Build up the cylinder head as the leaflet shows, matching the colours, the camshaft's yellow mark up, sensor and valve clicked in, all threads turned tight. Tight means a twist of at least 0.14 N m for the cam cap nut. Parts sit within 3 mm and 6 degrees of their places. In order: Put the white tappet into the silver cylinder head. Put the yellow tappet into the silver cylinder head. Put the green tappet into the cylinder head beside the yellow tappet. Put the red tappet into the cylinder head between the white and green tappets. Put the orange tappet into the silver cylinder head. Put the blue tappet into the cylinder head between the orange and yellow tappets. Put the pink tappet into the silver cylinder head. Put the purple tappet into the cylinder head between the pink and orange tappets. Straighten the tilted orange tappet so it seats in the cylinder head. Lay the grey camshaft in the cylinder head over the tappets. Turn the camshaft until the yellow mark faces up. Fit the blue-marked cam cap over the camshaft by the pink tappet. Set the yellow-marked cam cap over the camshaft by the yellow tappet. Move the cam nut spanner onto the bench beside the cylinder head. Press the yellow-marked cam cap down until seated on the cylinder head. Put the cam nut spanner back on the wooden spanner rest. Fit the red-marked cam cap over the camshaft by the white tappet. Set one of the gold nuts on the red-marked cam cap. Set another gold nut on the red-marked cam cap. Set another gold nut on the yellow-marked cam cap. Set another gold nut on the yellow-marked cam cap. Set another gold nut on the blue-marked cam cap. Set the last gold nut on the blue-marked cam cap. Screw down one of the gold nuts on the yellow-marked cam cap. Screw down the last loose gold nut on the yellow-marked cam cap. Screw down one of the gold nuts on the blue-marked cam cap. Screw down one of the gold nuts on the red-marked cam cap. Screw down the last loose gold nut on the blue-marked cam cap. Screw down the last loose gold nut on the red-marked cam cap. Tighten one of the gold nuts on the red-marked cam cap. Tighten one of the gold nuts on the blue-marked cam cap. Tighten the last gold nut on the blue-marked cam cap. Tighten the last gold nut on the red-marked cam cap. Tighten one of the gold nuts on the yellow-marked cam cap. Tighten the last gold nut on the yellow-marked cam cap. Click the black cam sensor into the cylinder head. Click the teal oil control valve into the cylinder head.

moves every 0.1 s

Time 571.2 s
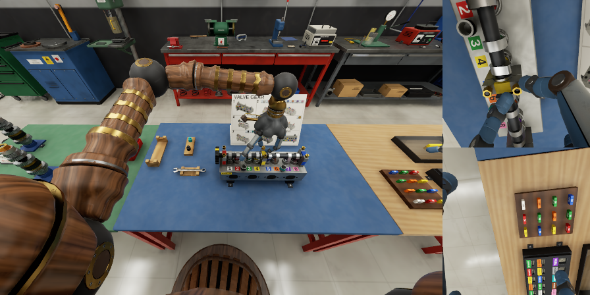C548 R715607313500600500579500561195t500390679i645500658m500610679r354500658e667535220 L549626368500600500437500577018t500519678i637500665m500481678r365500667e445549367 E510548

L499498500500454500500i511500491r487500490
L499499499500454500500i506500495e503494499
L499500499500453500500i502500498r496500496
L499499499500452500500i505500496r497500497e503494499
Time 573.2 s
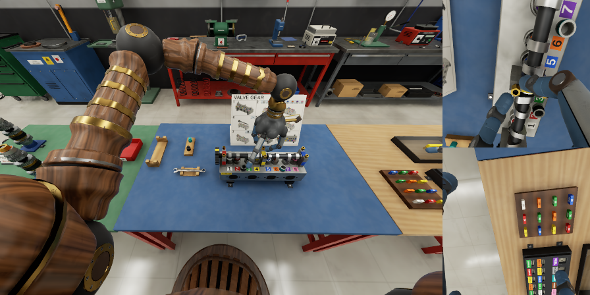C548 R715608313500600500579500561195t500390679i645500658m500610679r354500658e667535220 L549627368500600500580500440019t500519678i646500658m500481679r354500657e448529362 E510548

hold
hold
L498500499500501500500t500496500m500504500
L498500499500502500500
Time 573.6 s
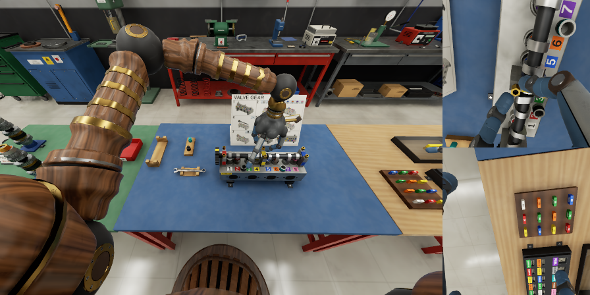C548 R715608313500600500579500561195t500390679i645500658m500610679r354500658e667535220 L549627368500600500580500439016t500517679i646500658m500482679r354500657e448529362 E510548

L498499499500502500500t500496500m500505500
L499499499500503500500t500496500m500505500
L499499499500508500500t500496500m500505500
L499499499501515500500t500499499m500503498r501500501
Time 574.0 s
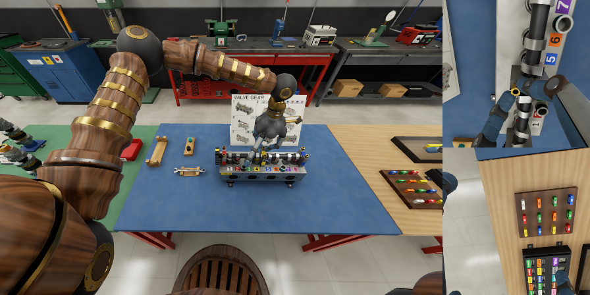C548 R715608313500600500579500561195t500390679i645500658m500610679r354500658e667535220 L549627368500600500573500432010t500515680i646500658m500485680r354500657e448530362 E510548

L499500499500529500500t500496497i496500504m500508495r504500504e502507502
L499500499500542500500t500493495i493500506m500512492r507500506
L499499499500547500500i492500506r508500506e500513504
L499499499500547500500t500493496i492500506m501512493r508500506
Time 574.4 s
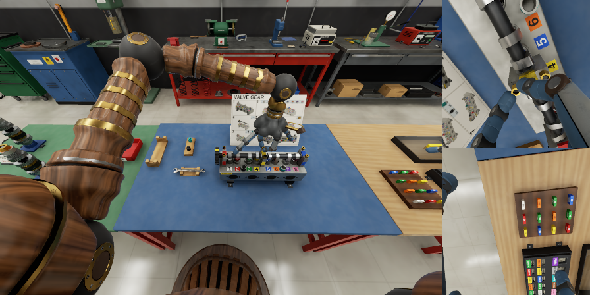C548 R715608313500600500579500561195t500390679i645500658m500610679r354500658e667535219 L549627368500600500520500402008t500514678i638500664m499486678r362500664e447534364 E510548

L499499499500548500500i492500506r508500506e501514504
L499499498500548500500i492500505r508500505
L499499498500548500500i492500505r508500505e501512503
L499499499500548500500i492500505r508500505
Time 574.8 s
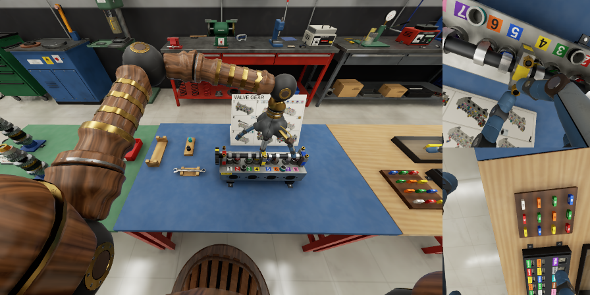C548 R715608313500600500579500561195t500390679i645500658m500610679r354500658e667535219 L549627368500600500449500414008t500514678i629500670m499486679r371500670e446539365 E510548

L499499498500547500500i492500505r508500505e502512503
L499499498500547500500i491500505r509500505
L499499499500548500500e502509502
L499499499500548500500i494500503m503512493r505500503
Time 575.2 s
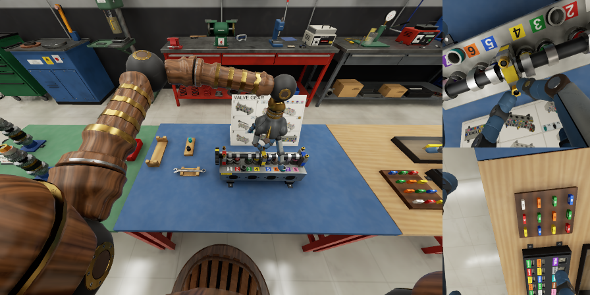C548 R715608313500600500579500561195t500390679i645500658m500610679r354500658e667535219 L549628368500600500405500470008t500514678i620500675m499486678r380500675e445544366 E510548

L499498498500548500500i495500502m503512494r505500502e502508501
L499499498500548500500
L499499499500547500500e503510502
L499499499500547500500
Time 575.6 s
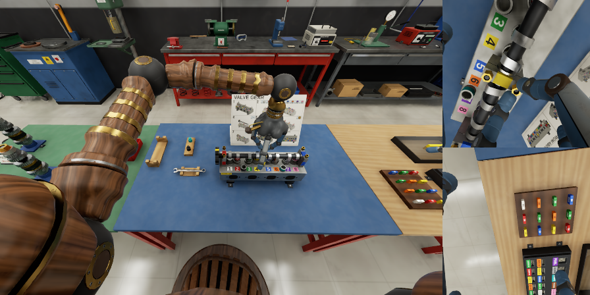C548 R715608313500600500579500561195t500390679i645500658m500610679r354500658e667535219 L549628368500600499409500540008t500514678i615500677m500486679r385500677e445548367 E510548

L498499498501548500500e502507501
L498499498501548500500
L499499498500548500500e503507501
L499499499500548500500
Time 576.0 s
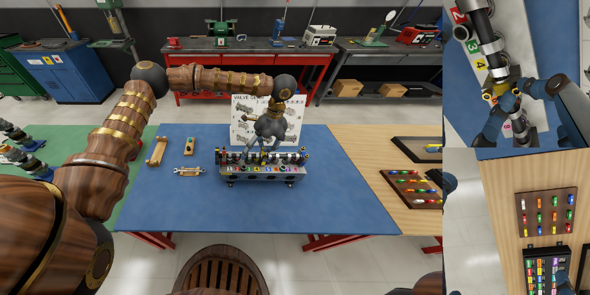C548 R715608313500600500579500561195t500390679i645500658m500610679r354500658e667535219 L550628368500600500459500591008t500515678i615500677m500487679r385500677e445551367 E510548

L498499499500547500500e503507501
L498499499500547500500e503504500
L498499499500548500500
L498499499500548500500e503508501
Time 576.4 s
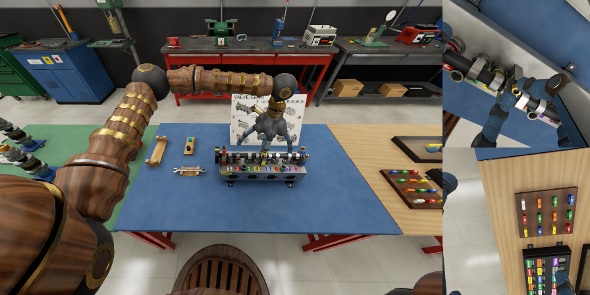C548 R715608313500600500579500561195t500390679i645500658m500610679r354500658e666535219 L549627368500600500531500595008t500515678i615500677m501487678r385500677e445553368 E510548

L498499499500548500500
L499499499501547500500e504503500
L499499499500545500500
L499499499500532500500
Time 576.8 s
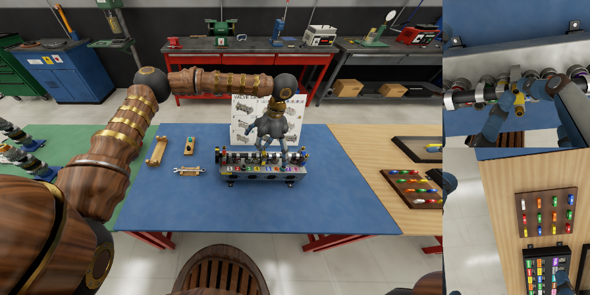C548 R715607313500600500579500561195t500390679i645500658m500610679r354500658e667535220 L549627368500600500584501555008t500514678i615500677m501487679r385500677e445555368 E510548

L498499499500513499500
Lt500492496m500511494
L499499499500500500500
hold
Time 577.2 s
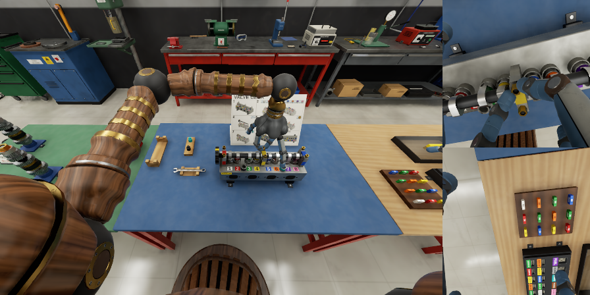C548 R715607313500600500579500561195t500390679i645500658m500610679r354500658e667535220 L550627368500600500587500549008t500514678i615500677m501487679r385500677e444556368 E510548

Lm499509494
L499499499500497500500t500497498m500504497e503498500
L499498499500494500500t500501500m500501500e503497500
L498498499500485500500m500499500
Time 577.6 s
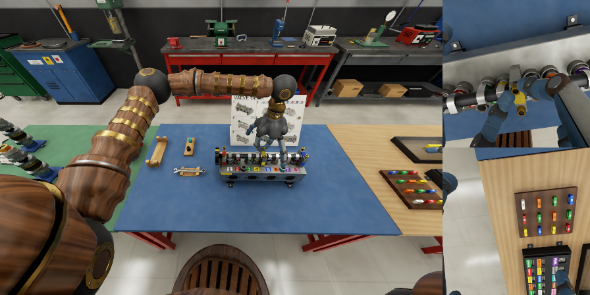C548 R715608313500600500579500561195t500390679i645500658m500610679r354500658e667535219 L550628368500600500583500556011t500516679i615500677m502485679r385500677e445556368 E510548

L498498499500474500500t500502500m500499500e502499500
L499498500500464500500t500502500m500498500
L499499499501458500500t500503500m500497500e503495499
L499499499500455500500t500502500
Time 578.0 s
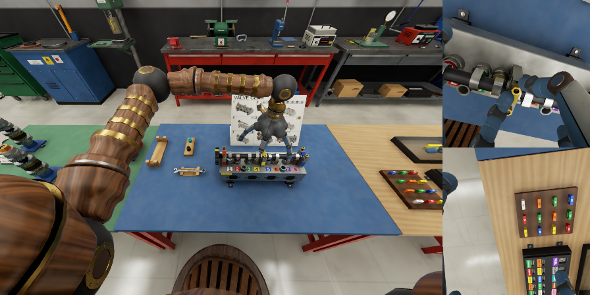C548 R715608313500600500579500561195t500390679i645500658m500610679r354500658e667535219 L549627368500600500540500591016t500519679i615500677m502483679r385500677e445554368 E510548

L499498499500454500500i506500497m499498500r494500497e503494499
L499498499500454500500i516500491m499498500r484500491
L498499499500454500500i517500491r483500491e503494499
L498500499500454500500i516500490m499499500r484500490
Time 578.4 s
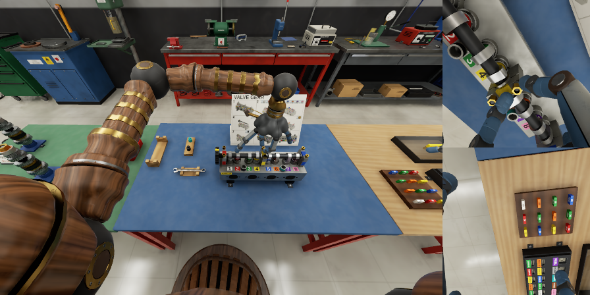C548 R715608313500600500579500561195t500390679i645500658m500610679r354500658e667535220 L549626368500600500471500596018t500519679i631500669m501481679r369500669e445551368 E510548

L499499499500454500500i514500491r486500490e503494499
L499499499500454500500i512500491r488500490
L499499500500453500500i508500493r491500493e503494499
L499500499500453500500i504500497
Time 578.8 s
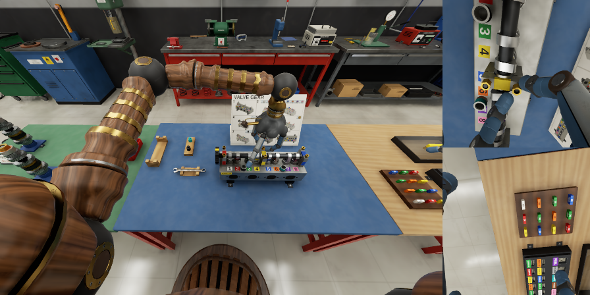C548 R715608313500600500579500561195t500390679i645500658m500610679r354500658e667535220 L549627368500600500416500554018t500519679i642500661m500481679r356500658e445548367 E510548

L499499499500454500500i505500496e503494499
L499499499500453500500
L499499499500452500500i502500498e503494499
L498499499500452499500
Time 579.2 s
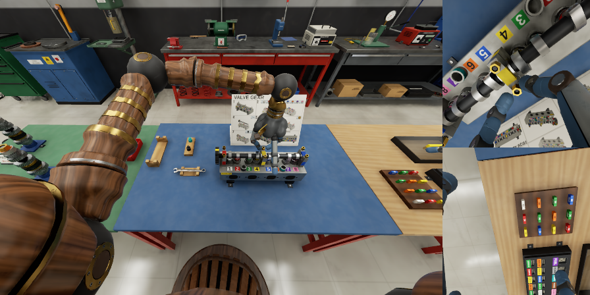C548 R715608313500600500579500561195t500390679i645500658m500610679r354500658e667535220 L550627368500600500401500484018t500519679i645500659m500481679r355500658e445545367 E510548

L498499499501452500500r499500500e503491498
L498499499500452500500
L499498499500452500500e505491498
L499499500500452499500
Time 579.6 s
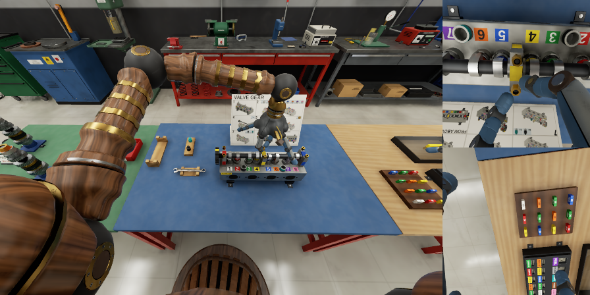C548 R715608313500600500579500561195t500390679i645500658m500610679r354500658e667535220 L549627368500600500438500422018t500519679i644500659m500481679r355500658e446541366 E510548

L499499500500452499500e504492498
L499500499500452500500e505490497
L499499499500452500500
L499499499500452500500e505490497
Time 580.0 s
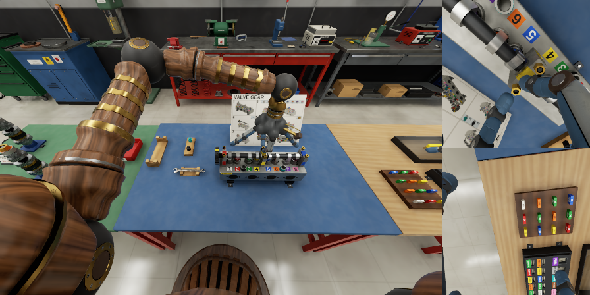C548 R715608313500600500579500561195t500390679i645500658m500610679r354500658e667535220 L549627368500600500506500400018t500519679i644500659m500481679r355500658e447537365 E510548

L499499499500452499500
L499499499500452499500e505490497
L498500499500453500500
L499500499500457500500e507490496
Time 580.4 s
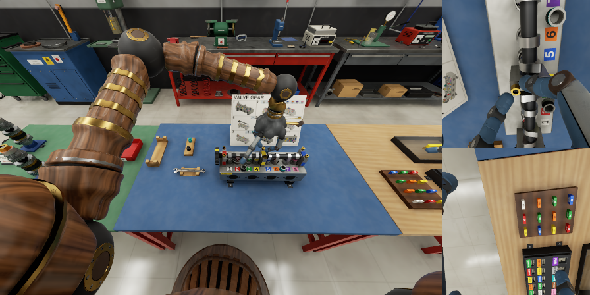C548 R715608313500600500579500561195t500390679i645500658m500610679r354500658e667535220 L549627368500600500571500429018t500519679i644500659m500481679r355500658e448531363 E510548

L499500499500474500500
L499499499500491499500
hold
hold
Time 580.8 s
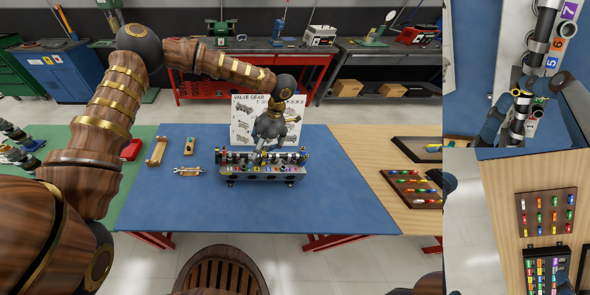C548 R715608313500600500579500561195t500390679i645500658m500610679r354500658e667535220 L550627368500600500581500441018t500519679i644500659m500481679r355500658e448529362 E510548

L498499499500502500500t500497500i502500498m500503500
Lt500495500m500505500
L498499499500502500500t500495500m500505500
L499499499500503500500t500495500m500505500
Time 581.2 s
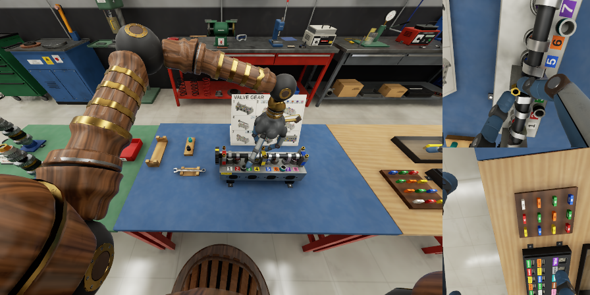C548 R715608313500600500579500561195t500390679i645500658m500610679r354500658e667535220 L549627368500600500579500439011t500515679i643500660m500484679r355500658e448529362 E510548

L499500499500508500500t500499499m500502499
L498500499500515500500t500496497i502500498m500506496r501500500
L498500499500529500500t500493495i498500502m500511493r504500504e501509503
L499499499500542500500t500491495i493500505m500512493r508500507
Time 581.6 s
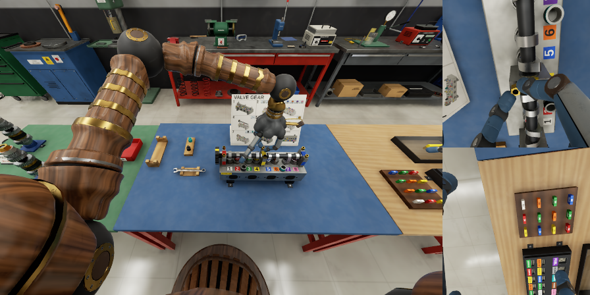C548 R715608313500600500579500561195t500390679i645500658m500610679r354500658e667535220 L549627368500600500555500416009t500514678i641500662m500486678r359500662e447532363 E510548

L499499499500547500500t500492496i491500507r508500506e501513504
L499499499500548500500i492500506r508500506
L499499499501548500500i496500502r507500505e501514504
L499499499500548500500i499500501m501511494r508500505e501512503
